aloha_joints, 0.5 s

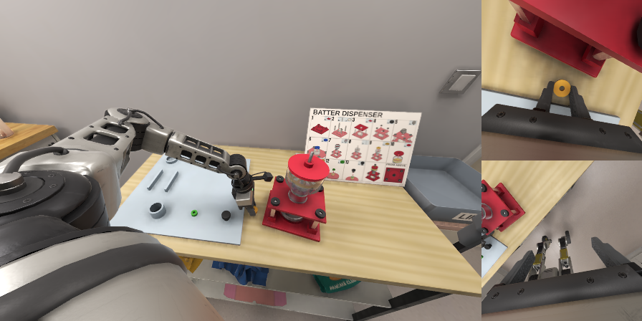R joints 117 48 -94 115 -67 97 -112, 365 -172 330, 0 0 -100, 0 -100 0, 110. L joints 73 61 -106 107 -105 48 -8, 409 241 16, 15 -23 -96, -84 -55 0, 30. Torso joints 467. Base. Head 39 39. Camera 107 54 531, 60 49 -63, 63 -78 0
[1.280, 1.071, -1.848, 1.860, -1.838, 0.832, -0.136, 0.27, 2.035, 0.838, -1.633, 2.011, -1.168, 1.692, -1.953, 1.00, 0.467, 0.000, 0.000, 0.000, 0.678, 0.682]

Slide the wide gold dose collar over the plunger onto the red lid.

[1.395, 1.144, -1.773, 1.976, -1.745, 0.992, -0.139, 0.18, 2.035, 0.838, -1.633, 2.011, -1.168, 1.692, -1.954, 1.00, 0.467, 0.000, 0.000, 0.000, 0.678, 0.682]
